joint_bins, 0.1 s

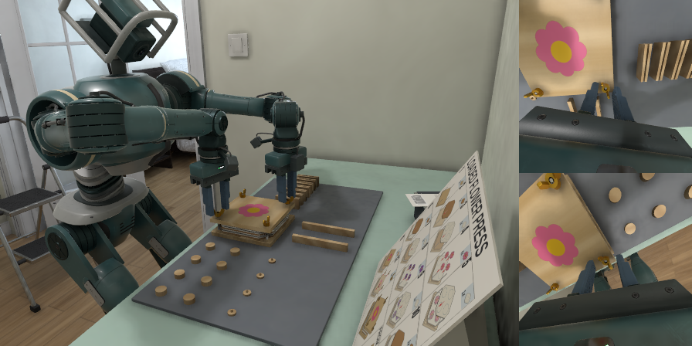R joints 103 30 -103 121 -83 79 -72, 345 -71 841, 0 0 -100, -31 -95 0, 39. L joints 82 21 -79 90 83 -98 49, 476 57 839, 0 0 -100, 31 95 0, 26. Torso joints 269. Base. Camera 818 -813 1232, -41 85 -33, 91 42 -4

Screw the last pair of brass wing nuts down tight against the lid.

128 128 128 128 128 128 128 60 128 128 128 128 128 128 128 60 128 128 128 128
